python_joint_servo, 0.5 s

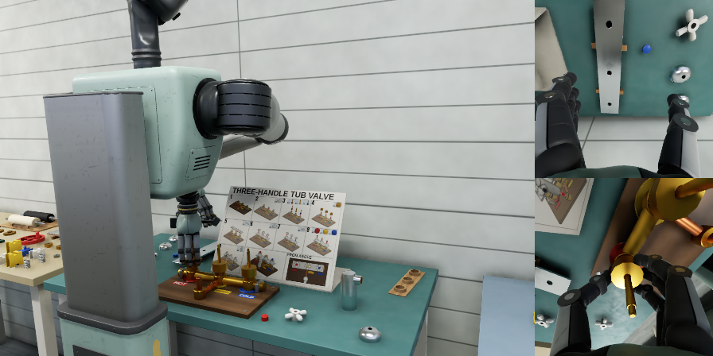R joints 82 -12 -110 95 -73 -7 -14, 316 121 79, -4 -2 -100, -85 -52 5, 37, tips 0 -24 143, 23 22 145, 0 31 147, -23 14 144. L joints 90 44 -106 95 -73 -2 46, 537 269 135, 1 0 -100, 8 100 0, 126, tips 0 76 145, 23 -73 146, 0 -74 147, -23 -75 147. Torso joints 823. Base. Camera -732 -697 545, 88 45 -17, 45 -89 -4
right.servo_j([1.423, -0.213, -1.923, 1.659, -1.268, -0.131, -0.245])
right.gripper.move(0.037)
right.move_thumb(0.000, -0.024, 0.143)
right.move_index(0.023, 0.022, 0.145)
right.move_middle(0.000, 0.031, 0.147)
right.move_ring(-0.023, 0.014, 0.144)
left.servo_j([1.564, 0.776, -1.852, 1.662, -1.280, -0.043, 0.798])
left.gripper.move(0.126)
left.move_thumb(0.000, 0.076, 0.145)
left.move_index(0.023, -0.073, 0.146)
left.move_middle(0.000, -0.074, 0.147)
left.move_ring(-0.023, -0.075, 0.147)
torso.move(0.823)
base.move(0.000, 0.000, 0.000)

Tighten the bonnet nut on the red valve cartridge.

right.servo_j([1.408, -0.157, -1.908, 1.709, -1.256, -0.178, 0.817])
right.gripper.move(0.022)
right.move_thumb(0.000, 0.010, 0.126)
right.move_index(0.023, 0.003, 0.139)
right.move_middle(0.000, 0.000, 0.137)
right.move_ring(-0.023, 0.006, 0.141)
left.servo_j([1.563, 0.776, -1.852, 1.663, -1.278, -0.045, 0.799])
left.move_thumb(0.000, 0.075, 0.145)
left.move_index(0.023, -0.074, 0.146)
left.move_ring(-0.023, -0.074, 0.147)
torso.move(0.825)
